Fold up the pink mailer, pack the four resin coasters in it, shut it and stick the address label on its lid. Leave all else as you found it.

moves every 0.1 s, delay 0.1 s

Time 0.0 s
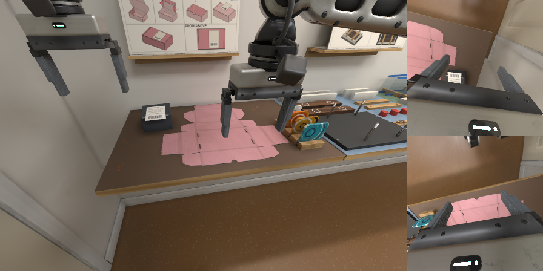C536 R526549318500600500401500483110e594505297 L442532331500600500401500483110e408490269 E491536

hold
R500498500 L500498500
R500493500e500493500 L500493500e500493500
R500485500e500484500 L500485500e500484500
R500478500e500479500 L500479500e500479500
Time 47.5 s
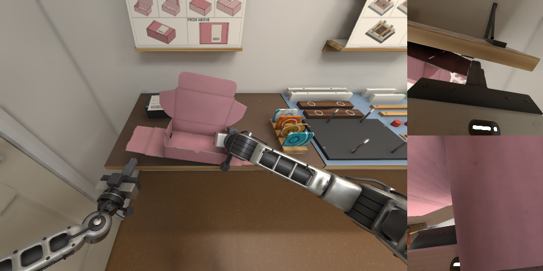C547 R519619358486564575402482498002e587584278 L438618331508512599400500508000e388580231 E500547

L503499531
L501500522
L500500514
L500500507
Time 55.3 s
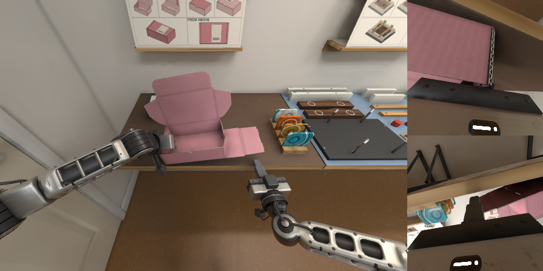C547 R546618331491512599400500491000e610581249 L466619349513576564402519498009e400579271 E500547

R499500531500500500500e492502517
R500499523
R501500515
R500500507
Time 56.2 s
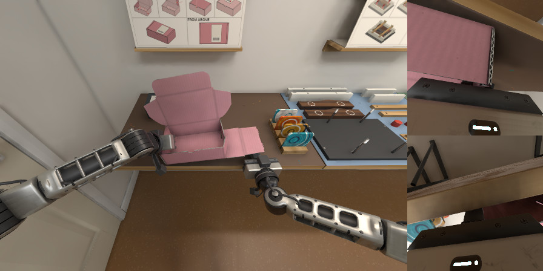C547 R546618346491512599400500491000e606583256 L466619349513576564402519498009e400579270 E500547

R500499499 L501501500501500509500
R499490500498497500500 L502502500501500511500
R497478500496493499500 L501502500500500510500
R490468501492491499500 L501502500501500508500
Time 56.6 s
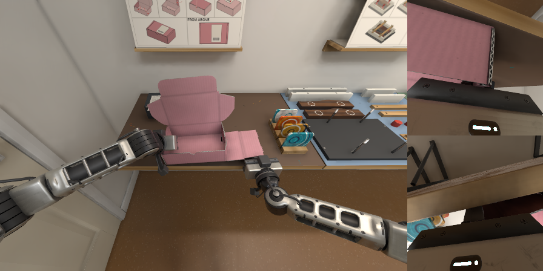C547 R545615346489514598401500488000e610579256 L466619349504577564400507498009e404580274 E500547

R482465502489491498500e514476515 L500502501501500507500
R473465504486494498500e503481527
R465470504484498497500e489490536
R458478504483501497500e473501542
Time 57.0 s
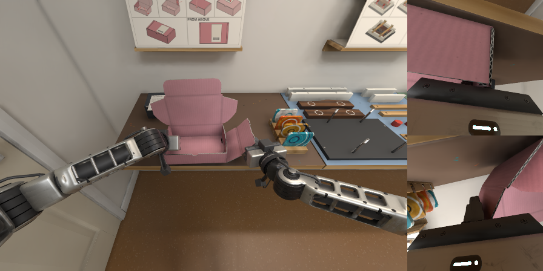C547 R539602347480528594402500479000e612572262 L466619349500577563400501498009e406580275 E500547

R456488505484503497510e462507544
R463497506485505497500
R471504506486505497526
R481510505487506498500 L500501500
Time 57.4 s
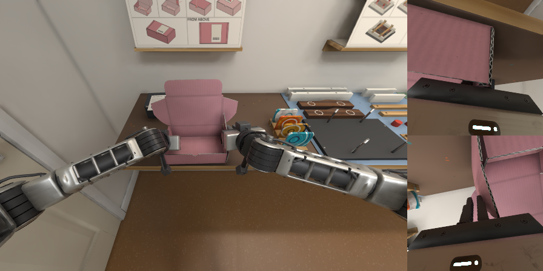C547 R522595348485550586402500483010e598574279 L466619349499578563400500497009e406580275 E500547

R486515503488506499525
R494520502488507500500
R500523502488507500506
R504523502489506500500
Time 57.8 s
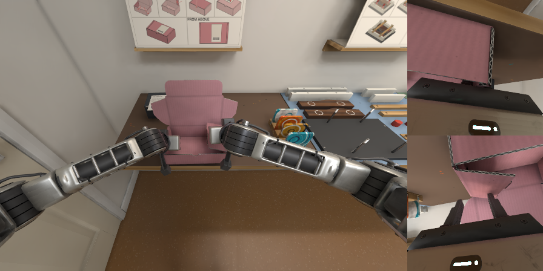C547 R516601350494565576400500492056e587576286 L466619349498577563400500497009e406580275 E500547

R504520502490505500500
R501521502492503500500e493501503
R498524501495501499490e494502501
R499522500
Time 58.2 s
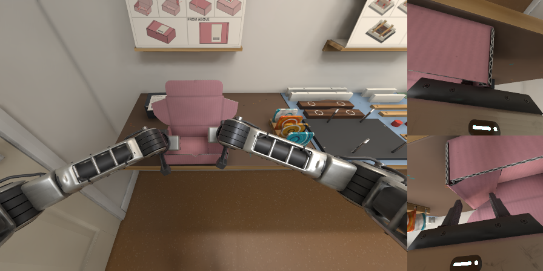C547 R516609351499575566400499499062e584577287 L466619349499577563400500498009e406580275 E500547

R501516500499500500483
R503509500
R505502500500500500465
R505499500
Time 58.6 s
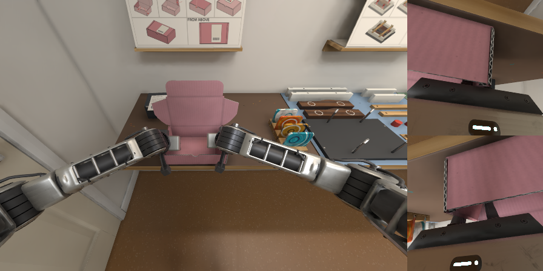C547 R516616351499577564400500499035e583579286 L466619349499577563400500498009e406580275 E500547

R505498500
R504498501
R502497500
hold
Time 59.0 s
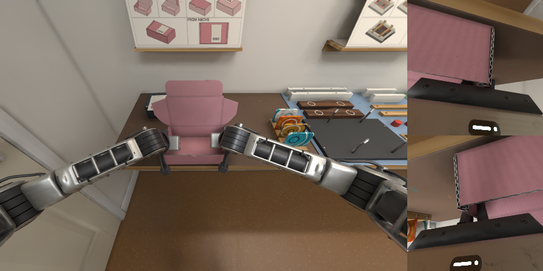C547 R518616350499576565400499499009e585578285 L466619349499578563400500498009e406580275 E500547

hold
R500499501
hold
R500501500499501500508 L500501501501500501508
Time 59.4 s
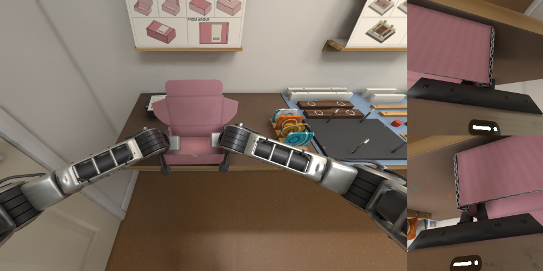C547 R519615350499576565400500498009e585578286 L466619349499577563400501498009e406580275 E500547

R500505500 L500500501
R500511500
R500516500 L500505501502500500500
R500520500 L500510501
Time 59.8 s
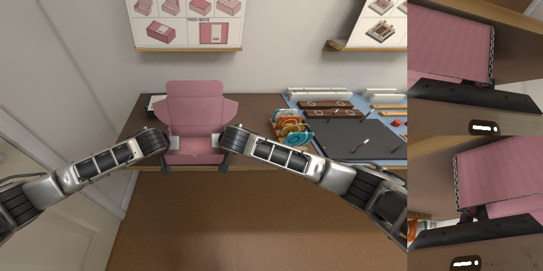C547 R519617351499576565400500499010e585578286 L466619349499578563400500498010e406580276 E500547

R500518499499500500508 L500514500
R501517499 L500516500
R500516500
hold
